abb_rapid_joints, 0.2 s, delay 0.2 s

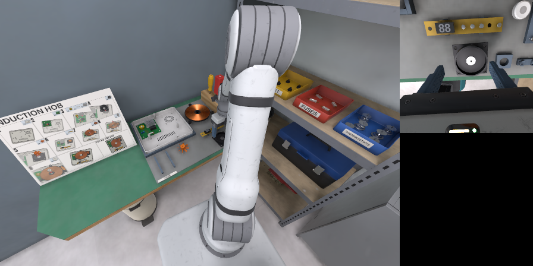R joints 29 18 123 1 39 -39, 430 -200 72, 0 1 -100, 17 -99 -1, 83. Torso joints 419. Base. Camera -5 117 648, 61 -27 -75, -41 -91 0
MoveAbsJ [28.6,17.8,123.1,0.8,39.3,-39.1], vmax, fine, tool0;
g_MoveTo 83.0;
Set_torso [419.0];
Set_base [0.0,0.0,0.0];

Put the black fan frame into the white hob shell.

MoveAbsJ [29.7,19.2,123.9,0.2,37.3,-39.7], vmax, fine, tool0;
